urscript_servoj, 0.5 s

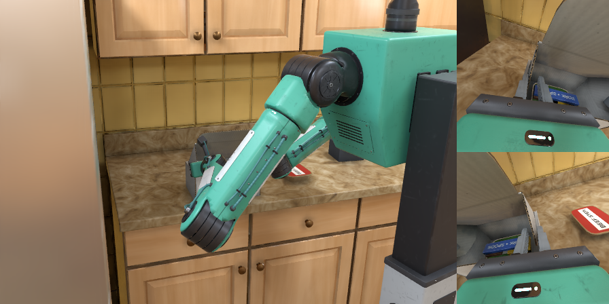R joints 59 -1 -110 92 -9 -109 117, 545 78 126, 93 -22 -29, -24 -97 -5, 20. L joints -1 42 -27 113 -18 -29 62, 592 274 131, 94 -18 -29, -17 -98 8, 21. Torso joints 861. Base. Camera -718 946 710, 81 -48 -34, -51 -86 1
servoj([1.0287, -0.0109, -1.9186, 1.6009, -0.1521, -1.8981, 2.0429]) # right
rq_move(209) # right
servoj([-0.0141, 0.7415, -0.4720, 1.9775, -0.3057, -0.5051, 1.0841]) # left
rq_move(207) # left
set_torso([0.861])
set_base([0.000, 0.000, 0.0000])

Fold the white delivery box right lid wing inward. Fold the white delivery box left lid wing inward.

servoj([1.0271, -0.0083, -1.9163, 1.6026, -0.1495, -1.8909, 2.0415]) # right
rq_move(208) # right
servoj([-0.0161, 0.7442, -0.4731, 1.9745, -0.3104, -0.4951, 1.0791]) # left
rq_move(208) # left
set_base([0.000, 0.000, -0.0001])
